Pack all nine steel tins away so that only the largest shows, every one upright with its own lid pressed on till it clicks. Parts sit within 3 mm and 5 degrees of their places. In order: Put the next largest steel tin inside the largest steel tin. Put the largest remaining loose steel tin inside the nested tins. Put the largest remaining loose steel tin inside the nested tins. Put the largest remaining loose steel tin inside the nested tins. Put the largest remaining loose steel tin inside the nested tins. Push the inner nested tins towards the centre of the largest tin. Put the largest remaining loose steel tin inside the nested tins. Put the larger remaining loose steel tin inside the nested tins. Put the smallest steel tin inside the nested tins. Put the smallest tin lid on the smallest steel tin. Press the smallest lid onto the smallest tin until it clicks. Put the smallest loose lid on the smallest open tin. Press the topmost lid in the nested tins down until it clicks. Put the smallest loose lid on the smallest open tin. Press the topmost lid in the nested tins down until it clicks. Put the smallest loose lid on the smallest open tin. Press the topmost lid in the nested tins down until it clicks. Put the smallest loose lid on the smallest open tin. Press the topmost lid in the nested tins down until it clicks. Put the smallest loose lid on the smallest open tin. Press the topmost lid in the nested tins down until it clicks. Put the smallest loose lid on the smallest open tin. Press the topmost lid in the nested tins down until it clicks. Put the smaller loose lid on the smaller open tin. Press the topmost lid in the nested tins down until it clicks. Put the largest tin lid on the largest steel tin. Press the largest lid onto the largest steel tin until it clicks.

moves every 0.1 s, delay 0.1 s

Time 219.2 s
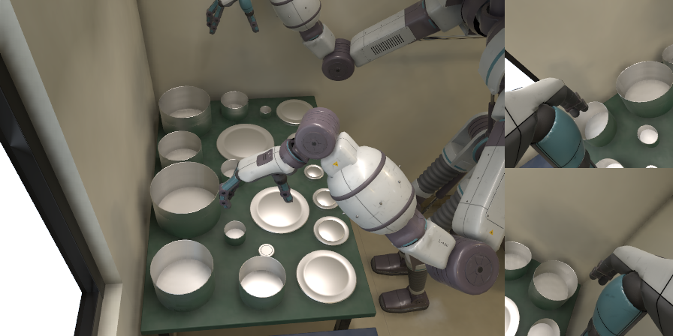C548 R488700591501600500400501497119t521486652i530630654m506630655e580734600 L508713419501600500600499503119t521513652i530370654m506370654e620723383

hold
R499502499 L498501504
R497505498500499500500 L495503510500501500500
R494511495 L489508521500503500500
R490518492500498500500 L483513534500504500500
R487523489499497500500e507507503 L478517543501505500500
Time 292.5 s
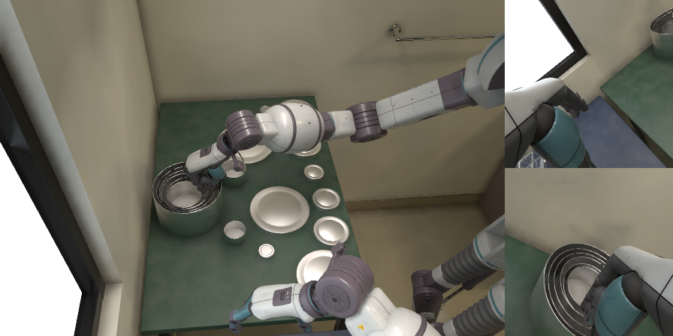C548 R469762468500600500400500509000t529555600i526559654m508554593e592739520 L517737353500600500600500492119t521514652i530370654m505370655e623726281

hold
R502500500
R503500499
R504500499
R504500499
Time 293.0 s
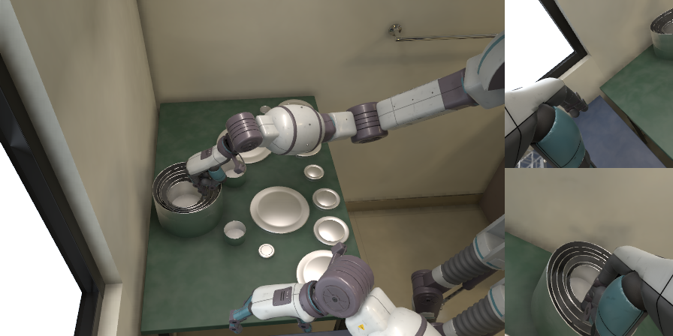C548 R470763468500600500400500508000t529555600i526560654m508554593e593740520 L517737353500600500600500492119t521514652i530370654m505370655e623726281

R504500499
R504500499
R503500499i500498499
R503500500
R502500500i501497499
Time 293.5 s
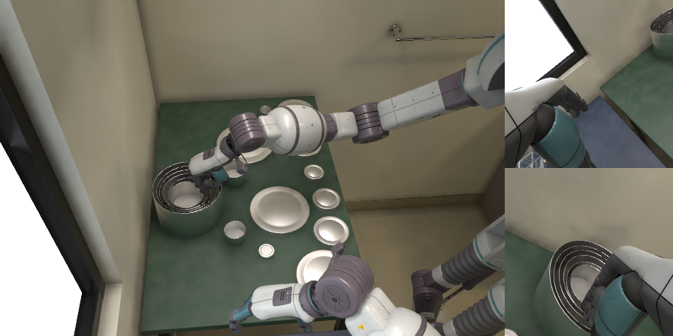C548 R472763467500600500400500508000t529555600i526560654m508554593e594740520 L517737353500600500600500492119t521514652i530370654m505370655e623726281

hold
R499500500
R498499500i500497499
R497499500i500497499
hold
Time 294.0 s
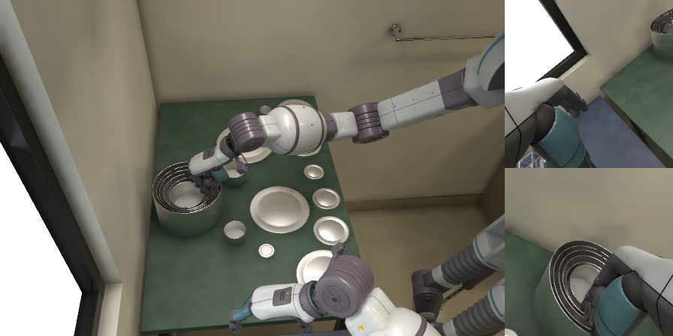C548 R472763467500600500400500508000t529555600i526558653m508554593e594740520 L517737353500600500600500492119t521514652i530370654m505370655e623726281

Ri500499500
Ri500501500
Ri500501500
R498498500
R494496500i500501500
R485495500
R475496501
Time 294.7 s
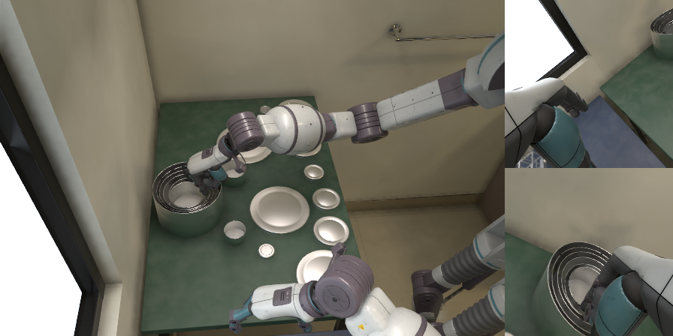C548 R470762467500600500400500508000t529554600i526559653m508554593e593739519 L517737353500600500600500492119t521514652i530370654m505370655e623726281

R467498501
R463500500
R464503500
R466506500
R475509501
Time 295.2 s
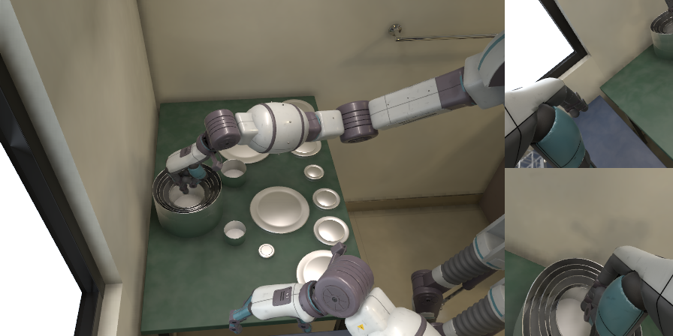C548 R455761467501600500400501508000t529554600i526559654m508554593e582732512 L517737353500600500600500492119t521514652i530370654m505370655e623726281

R485509500
R493507501
R496503500
R497500499
R497500499
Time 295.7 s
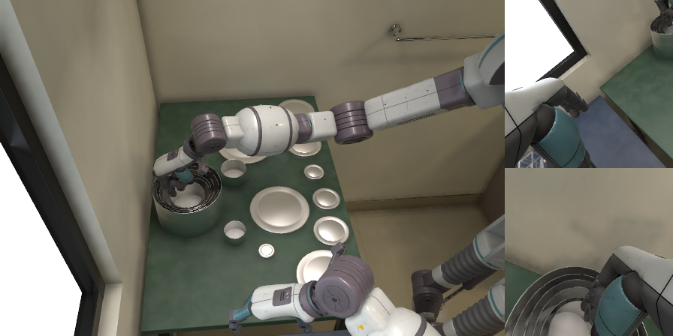C548 R447765468501600500400501508000t529554600i526559654m508554593e578729508 L517737353500600500600500492119t521514652i530370654m505370655e623726281

R497501499
R496500499
R496500499i499502501
hold
R498500500
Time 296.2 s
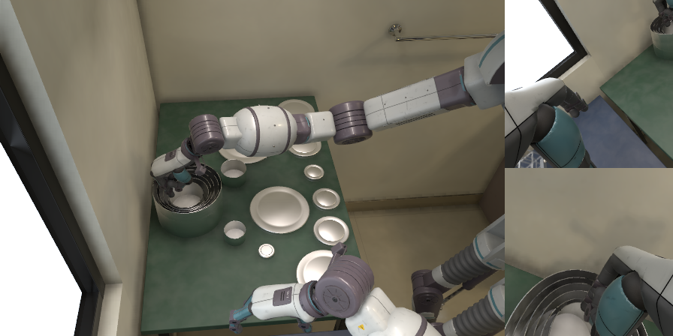C548 R445765467500600500400500508000t529554600i526559653m508554593e577729507 L517737353500600500600500492119t521514652i530370654m505370655e623726281

Ri500501500
R500500500
R503499501
R503499501
hold
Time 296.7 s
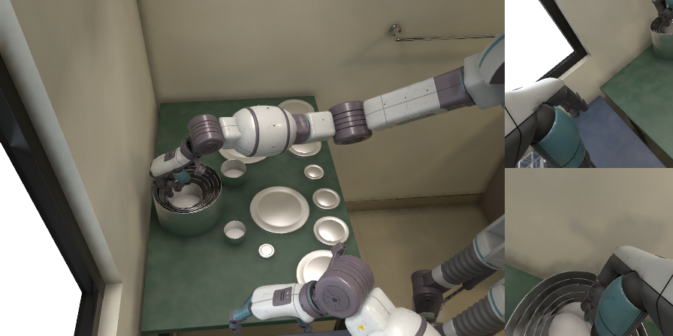C548 R445765467500600500400500508000t529554600i526560654m508554593e577729507 L517737353500600500600500492119t521514652i530370654m505370655e623726281

hold
hold
R503497500e501498505
R507493502e503500509
R516490505
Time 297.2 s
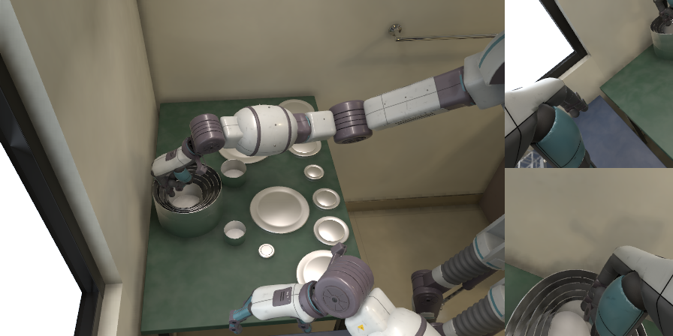C548 R446764467500600500400500508000t529554600i526560654m508554593e577729508 L517737353500600500600500492119t521514652i530370654m505370655e623726281

R526493507
R533495509
R536498509
R535504509
R530508508
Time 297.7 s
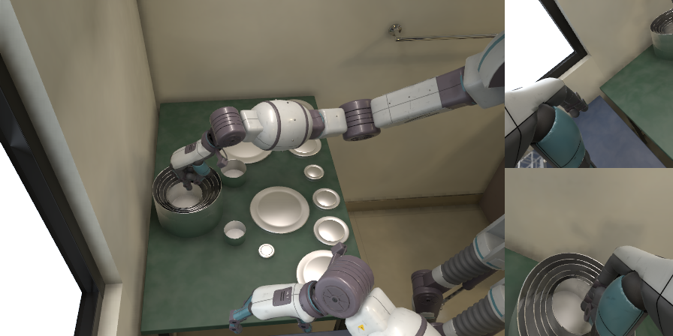C548 R461761471499600500400499508000t529554600i526560654m508554593e586734517 L517737353500600500600500492119t521514652i530370654m505370655e623726281

R521510505
R511510503
R505506501
hold
R502500500
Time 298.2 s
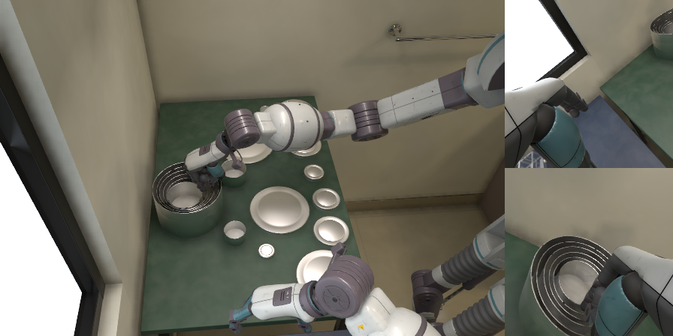C548 R468765473500600500400500508000t529554600i526560654m508554593e594739522 L517737353500600500600500492119t521514652i530370654m505370655e623726281

R503500501
R503500501
R503500501
R503500500
R502500501
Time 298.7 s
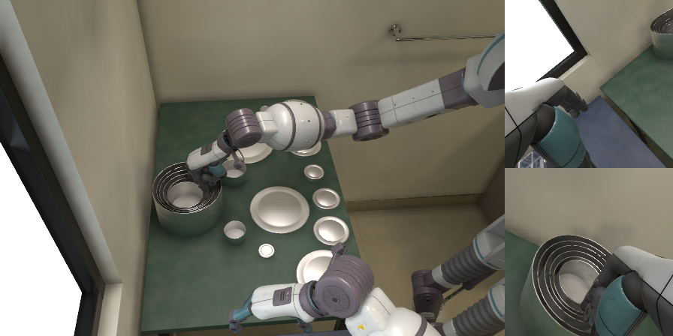C548 R470765473500600500400500508000t529554600i526560654m508554593e595740522 L517737353500600500600500492119t521514652i530370654m505370655e623726281

R501500501
hold
R499500499i499502501
R497499499
Ri500501500
Ri500499500
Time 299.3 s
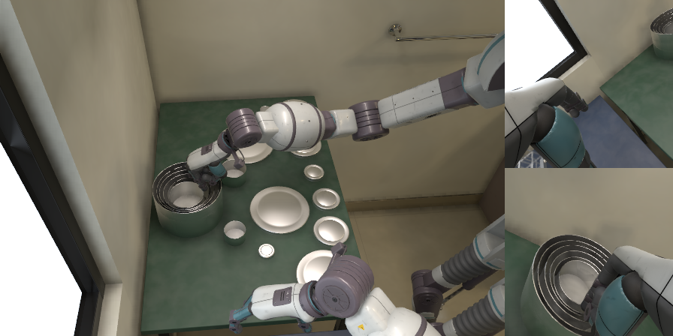C548 R470764473500600500400500508000t529554600i526561654m508554593e594740522 L517737353500600500600500492119t521514652i530370654m505370655e623726281

hold
hold
R498497498
R495495496
R491499492i500499500
R489506489
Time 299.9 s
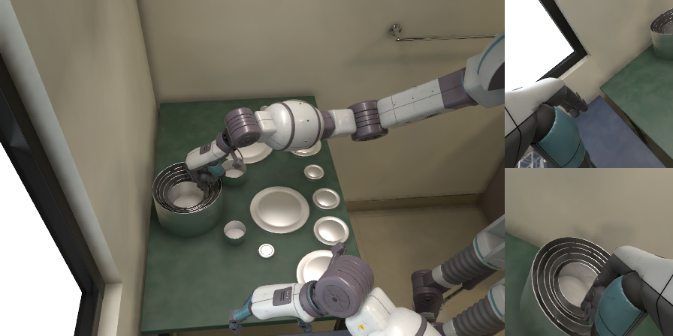C548 R468763473500600500400500508000t529555600i526560654m508554593e593739521 L517737353500600500600500492119t521514652i530370654m505370655e623726281

R492510491i500499500
R496509496
R500506499
R502503500500501500500
R502500500e501499503
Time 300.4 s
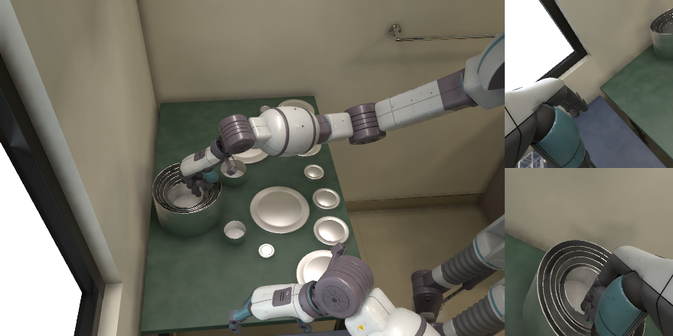C548 R465767469500600500400500508000t529555600i526559654m508554593e591739518 L517737353500600500600500492119t521514652i530370654m505370655e623726281

R503500499
R503500500
R503500500
R503500501i500499500
R503499500
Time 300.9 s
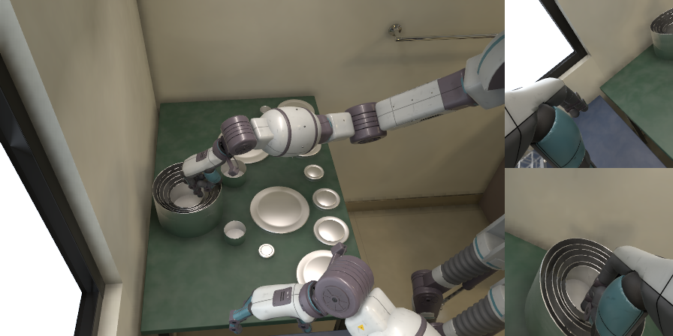C548 R467767469500600500400500509000t529555600i526560654m508554593e592739519 L517737353500600500600500492119t521514652i530370654m505370655e623726281

Ri500499500
R501499500
R501500500
hold
R498499500
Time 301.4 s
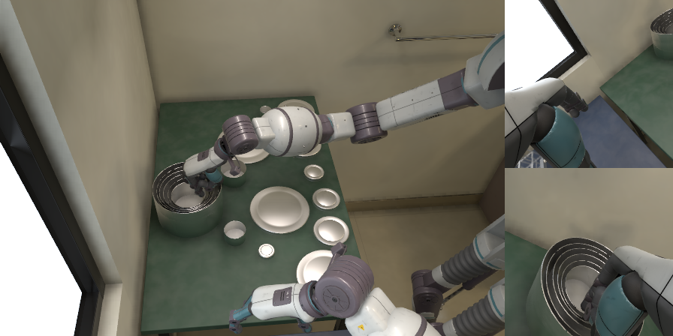C548 R468767469500600500400500509000t529555600i526560654m508554593e593740519 L517737353500600500600500492119t521514652i530370654m505370655e623726281

R496498500i500499500
hold
Ri500499500
hold
hold
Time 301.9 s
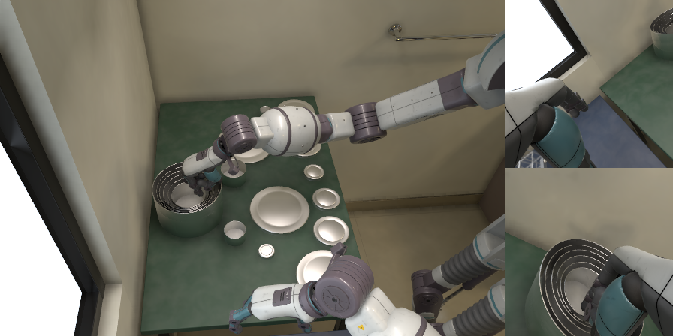C548 R467766469500600500400500509000t529555600i526559654m508554593e592739519 L517737353500600500600500492119t521514652i530370654m505370655e623726281

R500494500
R500487500
R500476500
R500470500
R500472500
R500480500
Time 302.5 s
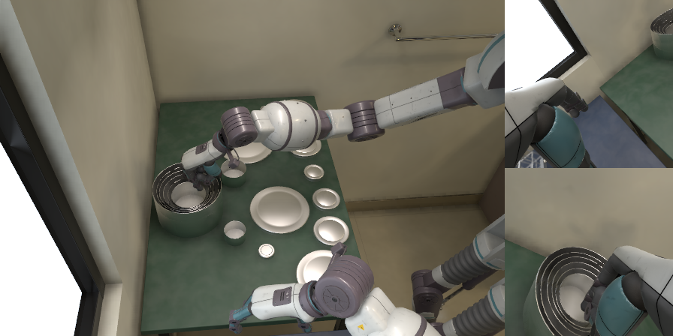C548 R467758469500600500400500509000t529555600i526559653m508554593e590737519 L517737353500600500600500492119t521514652i530370654m505370655e623726281

R500491500
hold
hold
hold
Rt500500503i499503501
Rt499498521i497520505
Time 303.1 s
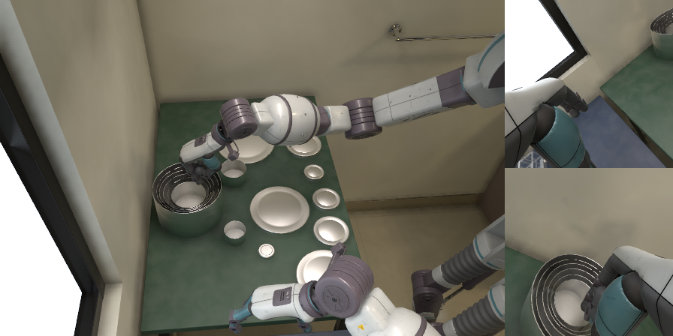C548 R467753469500600500400500509000t529555600i526559653m508554593e588735519 L517737353500600500600500492119t521514652i530370654m505370655e623726281

Rt496477546i496538505
Rt493443548i497558499
Rt494440529
Rt497457506i500527495
Rt499481498i500513497
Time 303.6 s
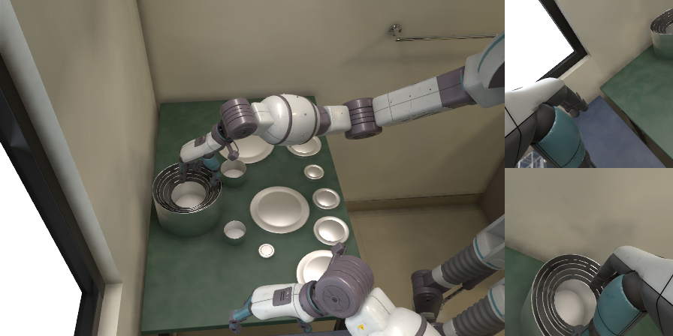C548 R467753469500600500400500509059t523506654i522617656m508554593e588735519 L517737353500600500600500492119t521514652i530370654m505370655e623726281

Rt499491498
Ri500505498
hold
R502498503t500504501i500490502
R506495509499500501500t500508501i499486502
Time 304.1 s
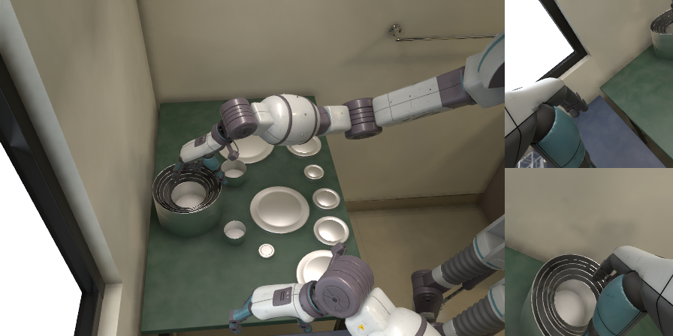C548 R467753469500600500400500509085t521486652i522629653m508554593e588735519 L517737353500600500600500492119t521514652i530370654m505370655e623726281

R513493520497500501500t500510501i500485501
R522494533495499501500t500510500i500489500
R528496544494499500500t500510500i500495500e532504538
R531498550494500500500t500510500i500495500e537503542
R531502551493500500500t500506500i500496500
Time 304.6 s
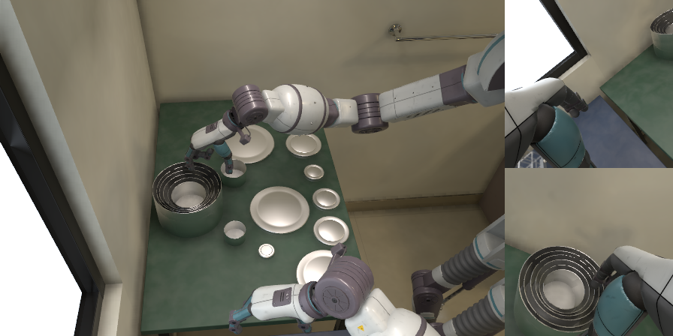C548 R475750481499600494400499508061t521501653i521610654m508554593e597737530 L517737353500600500600500492119t521514652i530370654m505370655e623726281

R531510549493500500500t500505500
R526518541494500500500i500496500
R517528528496500500500t500512500i501488500m500500497
R509532514t500503500i500500501m500500501
R503527505i500504500m500500501
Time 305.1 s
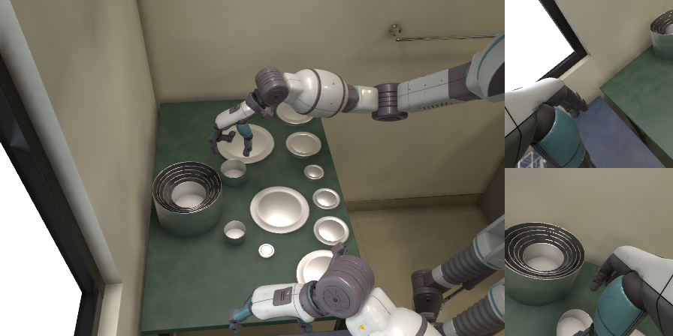C548 R488756503498599484400499508047t521510653i522602654m508554592e617740546 L517737353500600500600500492119t521514652i530370654m505370655e623726281

R500517501
Rt500498500
R500502500
hold
hold
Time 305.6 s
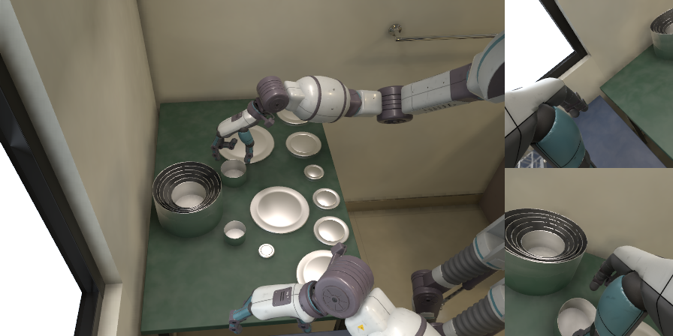C548 R489764504498599484400500508049t522511653i522606654m508554593e621742546 L517737353500600500600500492119t521514652i530370654m505370655e623726281

R501502501
R501504502
R502510502
R502514502
R502518501
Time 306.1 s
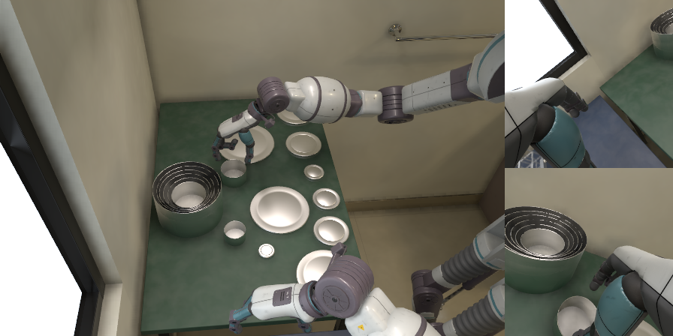C548 R489766505498599484400500508049t522511653i522606654m508554593e622742546 L517737353500600500600500492119t521514652i530370654m505370655e623726281

R500517501
R500513500
R500508500
hold
hold
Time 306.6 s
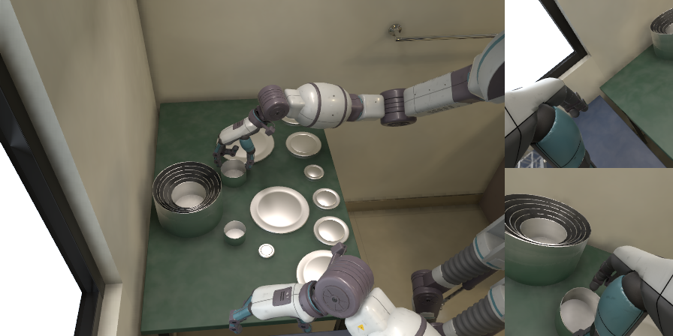C548 R490773505499599484400500508049t522511653i522606654m508554593e624744545 L517737353500600500600500492119t521514652i530370654m505370655e623726281

hold
Rt500504500i500496500
Rt500508500i500492500
Rt500504500i500495500
R500501500t500506500i500495500m500500499
Rt500508500i500494500m500500497
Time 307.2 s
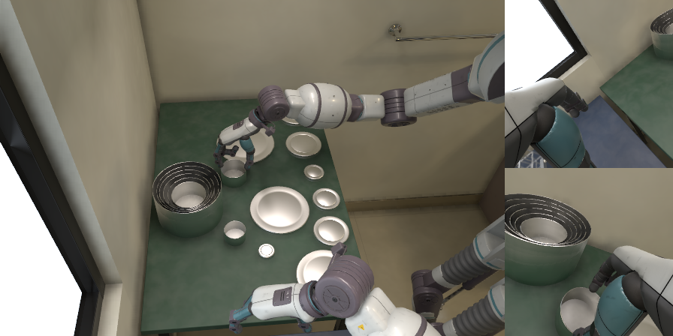C548 R490773505498599484400500508043t521514653i522601654m508554593e624744545 L517737353500600500600500492119t521514652i530370654m505370655e623726281

Rt500509500i500493500m500500496
Rt501509499i501492499m500500496
R500502500t500508499i501492499m500500497
R500501500t500508499i501491499m500500497
R500500500t500509499i501490499
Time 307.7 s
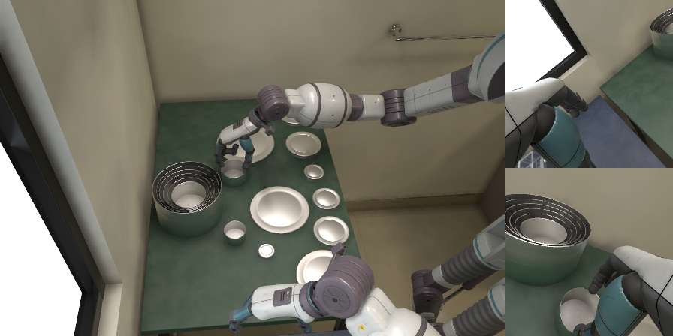C548 R490773505499599484400500508035t522520653i522598654m508555587e624744545 L517737353500600500600500492119t521514652i530370654m505370655e623726281

Rt500510499i501489499m500500498
R500499500t500511499i501488499m500500498
hold
R500498500t501513498i502486498
hold
R500498500t501515498i502484498m500500498
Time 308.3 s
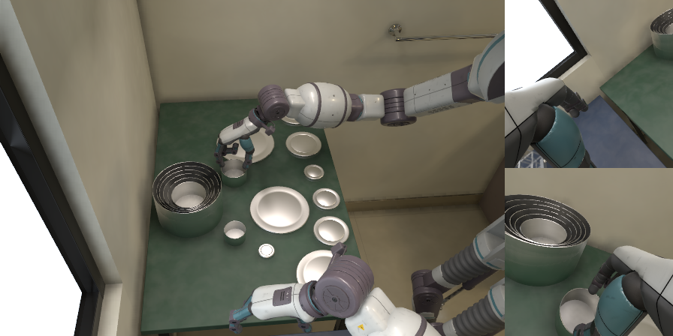C548 R490772505498599484400500508035t522520653i522597654m508555584e624744545 L517737353500600500600500492119t521514652i530370654m505370655e623726281

Rt501517498
Ri502483498
Rt501518497i502482497m500500499
Rt501519497i502481497m500501499
hold
R500497500t501521496i502479496m500500498
R500492500
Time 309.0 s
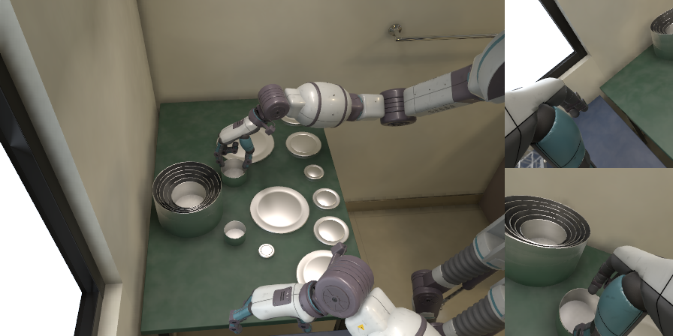C548 R490772505498599484400500508036t522520653i522597655m508555582e623744545 L517737353500600500600500492119t521514652i530370654m505370655e623726281

R500482499t501523496i502477496m500500498
R499471499
R498460498t501524495i503476495
R497451496
R494448493
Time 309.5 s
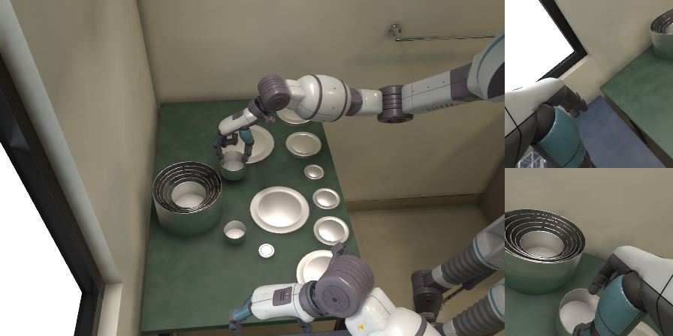C548 R489761505498599484400499508036t522520653i521597654m508555579e620741546 L517737353500600500600500492119t521514652i530370654m505370655e623726281

R489447488
R483453481
R476461474
R470475468
R465488463
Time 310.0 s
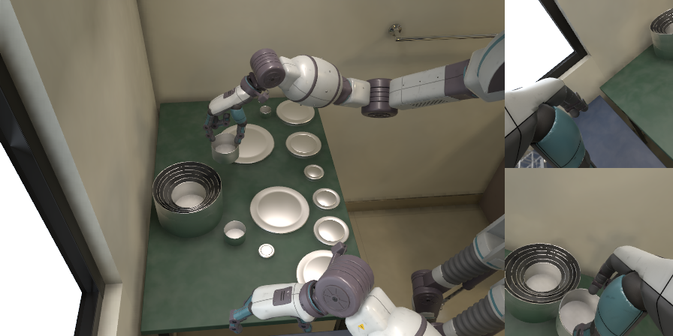C548 R483737497498599484400500508036t522520653i521597654m508555579e605734543 L517737353500600500600500492119t521514652i530370654m505370655e623726281

R463500461
R462506460
R465508463
R469508467
R477507475
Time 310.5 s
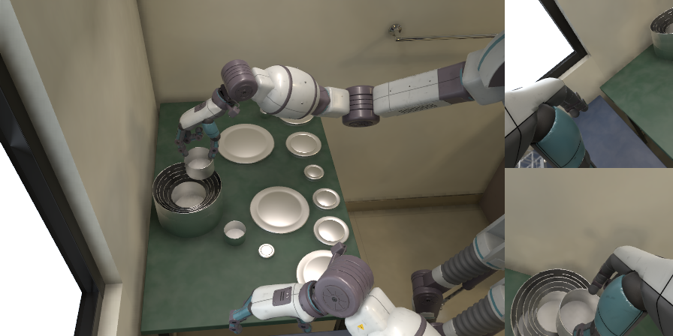C548 R464736478499599484400501508036t522520653i521597654m508555579e587730526 L517737353500600500600500492119t521514652i530370654m505370655e623726281

R485505484500500501500
R492503492
R497501497
hold
hold
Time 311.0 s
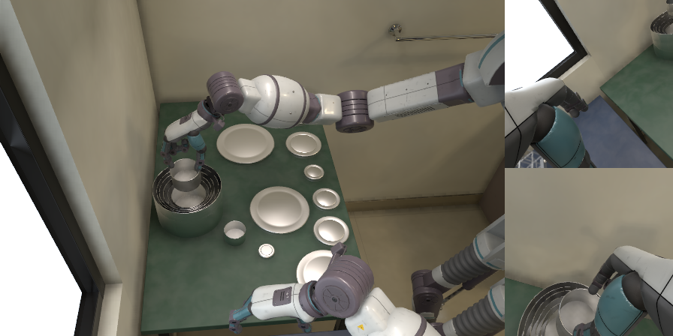C548 R457738470499599484400500508036t522520653i521597654m508555579e581728519 L517737353500600500600500492119t521514652i530370654m505370655e623726281

R500500500
R500501500499500500500
R499504501497500500500
R499511502496500500500
R499522502496500501500e509508503
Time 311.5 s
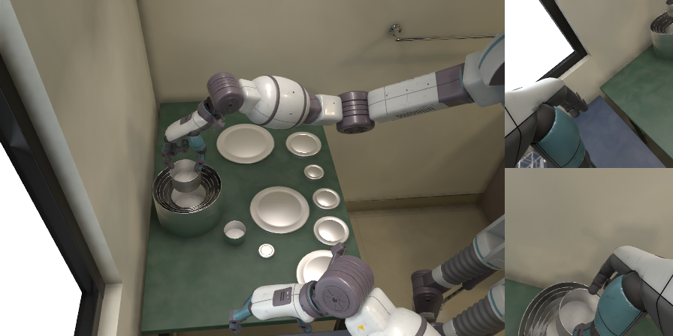C548 R457739470499598481400500508036t522520653i521597654m508555579e582729519 L517737353500600500600500492119t521514652i530370654m505370655e623726281

R499533502496500501500
R499543502
R500545500
R500540500
R500529500
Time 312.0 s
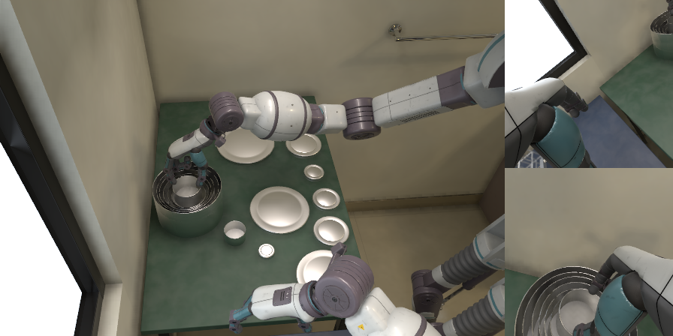C548 R457757470498597477400500508036t522520653i521597654m508555579e587735518 L517737353500600500600500492119t521514652i530370654m505370655e623726281

R500520500
R501510500
R500503500
hold
hold
hold
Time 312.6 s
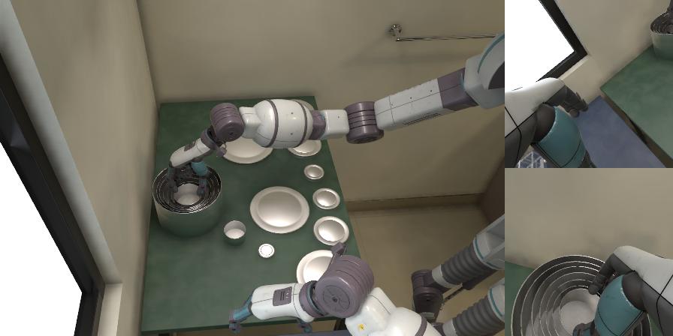C548 R456765470498597477400500508036t522520653i521597654m508555579e590738517 L517737353500600500600500492119t521514652i530370654m505370655e623726281

R500503500
R500505500
R501507500
R500506500
hold
R500502500
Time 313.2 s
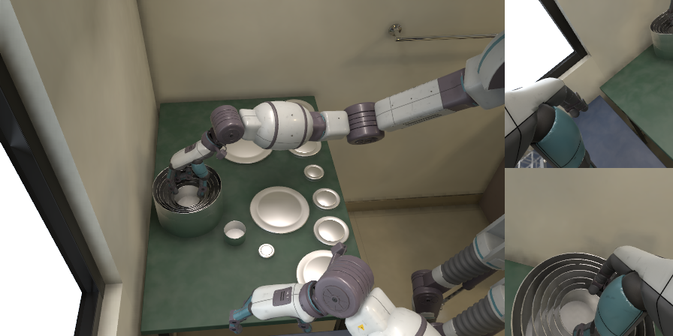C548 R457767470498597477400500508036t522520653i521596654m508555579e590738517 L517737353500600500600500492119t521514652i530370654m505370655e623726281

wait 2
Rt501522496i503478496
Rt500513499i501488499m500499505
Rt499502500i500498500m500499511
Rt500498500i500502500m500501509
Rt499497500m500501508
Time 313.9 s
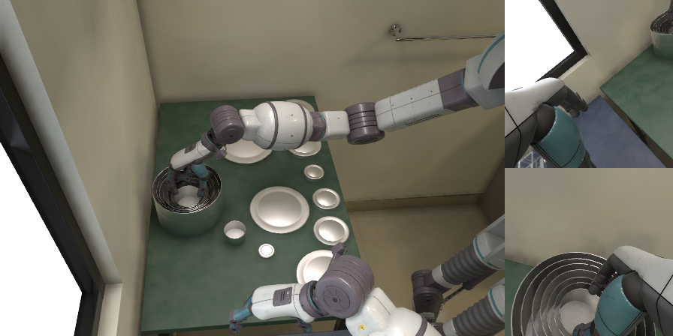C548 R457767470498597477400500508035t522520653i521597655m508554587e590738517 L517737353500600500600500492119t521514652i530370654m505370655e623726281

Ri500503500m500500504
Rt499497500
hold
Rt499496500i500504500
hold
R500500500t499495500i500505500
R500499500
R500496500i499505500
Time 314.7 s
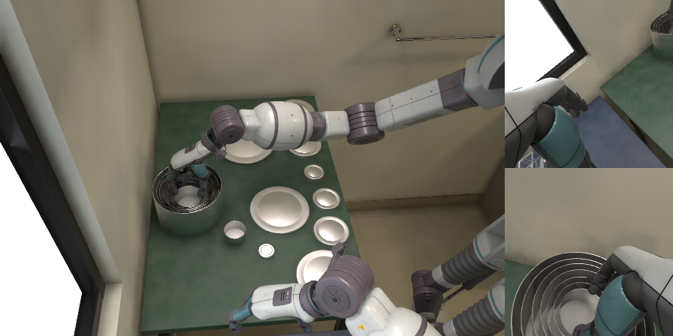C548 R457767470498597477400500508036t522519653i522597654m508554593e590738517 L517737353500600500600500492119t521514652i530370654m505370655e623726281

R500491500t499494500
R500489500i499506501
R500492500t500499500i500501500
R500496500t500503500i500497500
Rt501503500
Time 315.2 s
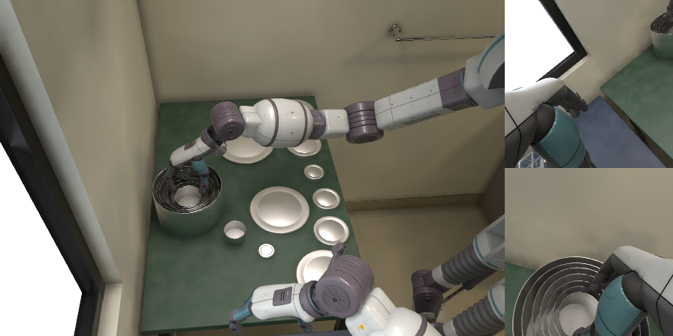C548 R457763470498597477400500508043t521514653i521602655m508554593e589737517 L517737353500600500600500492119t521514652i530370654m505370655e623726281

hold
hold
R500493500t500501500i500498500
R500485500t500499500i501499500
R502474499500499500500t500509499i501491499m500500499
R506470496501498500500t500501500i500498500m500500501
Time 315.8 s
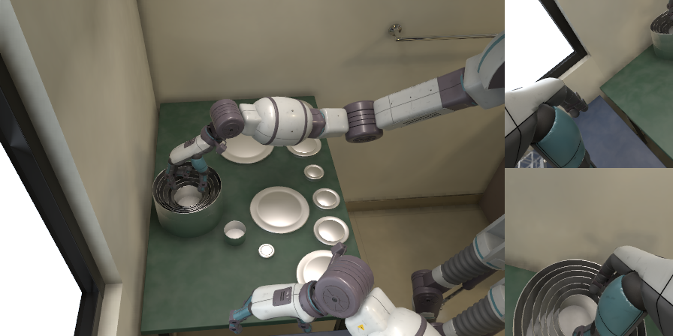C548 R457760470498597477400500508039t521517653i521598655m508554593e589737518 L517737353500600500600500492119t521514652i530370654m505370655e623726281

R516473487502493500500t500502500i500498500
R527481478502488500500i500502500m500500501
R537490472502484500500i500501500
R541496469502482500500e513506512
R542502468502481500500
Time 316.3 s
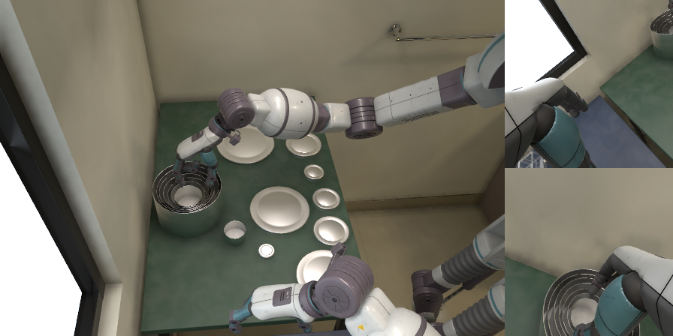C548 R467749463500598480400499493034t521520653i522595654m508554593e590736521 L517737353500600500600500492119t521514652i530370654m505370655e623726281

R542507468502482499500
R541516469501482499500
R537523471501484499500
R526533479501488499500
R515537488500493499500
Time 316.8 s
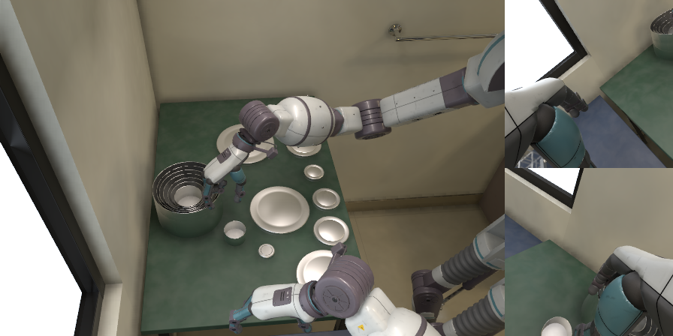C548 R488754447505599485407499463034t521520653i522596655m508554593e598741525 L517737353500600500600500492119t521514652i530370654m505370655e623726281

R506533495
R502523498499499499500
R500511500
hold
R500500500
